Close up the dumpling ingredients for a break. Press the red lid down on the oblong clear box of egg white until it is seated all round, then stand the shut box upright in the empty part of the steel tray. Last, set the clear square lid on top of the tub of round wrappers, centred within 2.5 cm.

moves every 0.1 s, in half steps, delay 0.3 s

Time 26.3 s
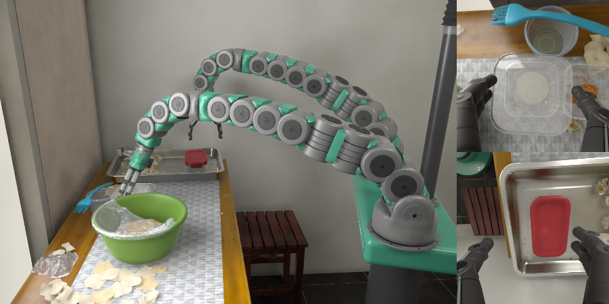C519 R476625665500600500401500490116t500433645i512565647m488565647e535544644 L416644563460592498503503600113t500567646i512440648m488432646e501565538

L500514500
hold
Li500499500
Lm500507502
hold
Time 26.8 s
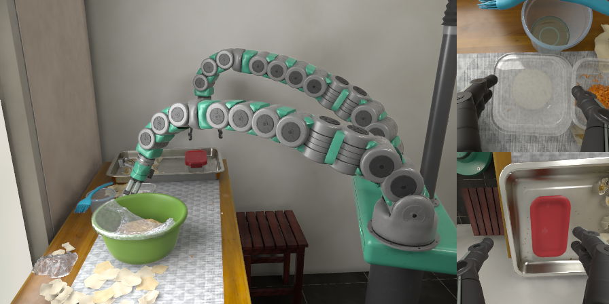C519 R476625665500600500401500490116t500433645i512565647m488565647e535544644 L416652563459591499503503600113t500567646i512441648m488432646e500570539

hold
Li500501500m500508502
Lt500496501m500506501
Lt500499500i500500499m500502500
Lt500501500i500499500m500499500
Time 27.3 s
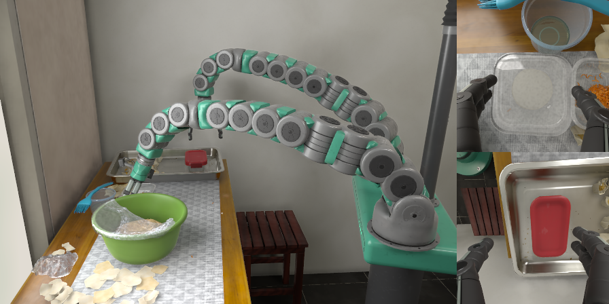C519 R476625665500600500401500490116t500433645i512565647m488565647e535544644 L416652563459591499503503600113t500566646i512440648m488432646e500570538

Lt500502500i500497500m500499500
Lt500502500i500497500m500498500
Lt500502500i500497500m500498500
Lt500505500i500492500m500495501
Lt500504500i500492500m500498501
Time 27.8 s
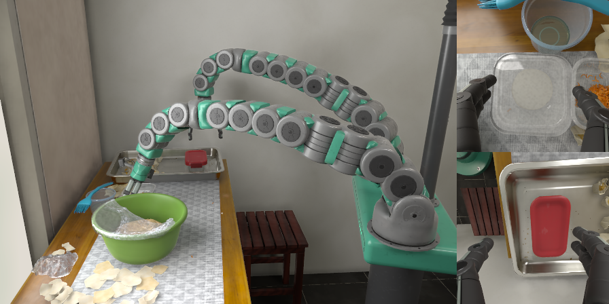C519 R476625665500600500401500490116t500433645i512565647m488565647e534544644 L416652563459591499503503600117t500568646i512439647m488430645e500570538

Li500494499m500501501
Li500497499
L500498500
L500486500
L500470500
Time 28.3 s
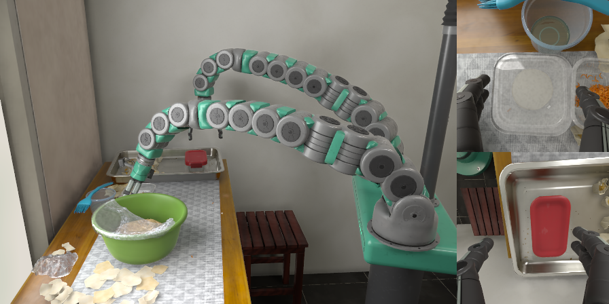C519 R476625665500600500401500490116t500433645i512565647m488565647e535544644 L416652563459591499503503600126t500573645i512430647m488427646e500570538

L500448500
L502428500
L502408500
L506398498e513452487
L532408492e529438476
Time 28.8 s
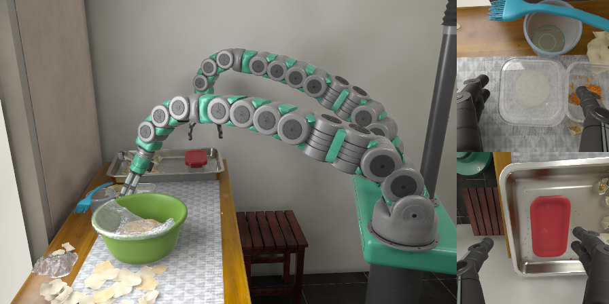C519 R476625665500600500401500490116t500433645i512565647m488565647e534544644 L416643563459591499503503600126t500573645i512429647m488427646e501566538

L553430487e547430476
R500500500 L555458487
L542474490
L524492495
R500500500
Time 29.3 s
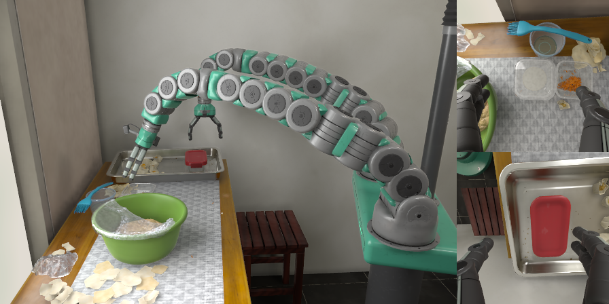C519 R476625666500600500401500490116t500433645i512565647m488565647e534544644 L424620561459591498503503600126t500573645i512429647m488427646e508550535

hold
L500502500
R500500500
hold
hold
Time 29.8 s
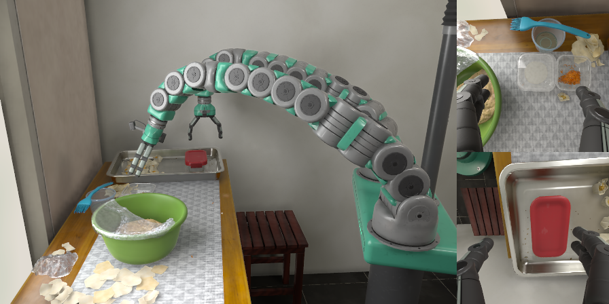C519 R476625665500600500401500490116t500433645i512565647m488565647e534544644 L428618560459591499503503600126t500573645i512429647m488427646e513543535

hold
hold
hold
hold
hold
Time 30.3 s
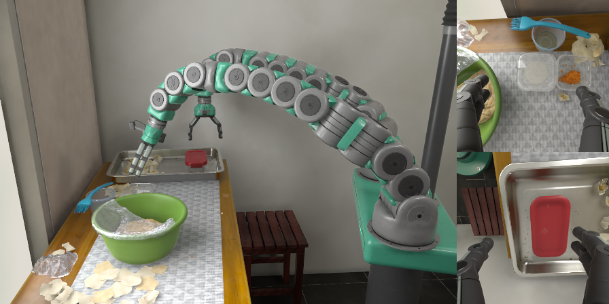C519 R476625665500600500401500490116t500433645i512565647m488565647e534544644 L428618560459591499503503600126t500573645i512429647m488427646e513543535

hold
hold
hold
hold
hold
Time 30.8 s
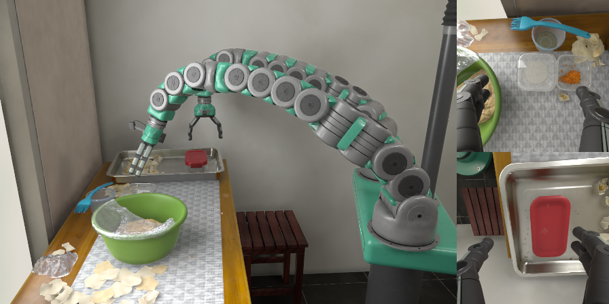C519 R476625665500600500401500490116t500433645i512565647m488565647e534544644 L428618560459591499503503600126t500573645i512429647m488427646e513543535

hold
hold
hold
hold
hold
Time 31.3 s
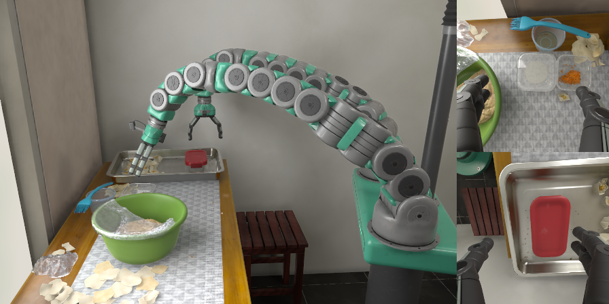C519 R476625665500600500401500490116t500433645i512565647m488565647e534544644 L428618560459591499503503600126t500573645i512429647m488427646e513543535

done
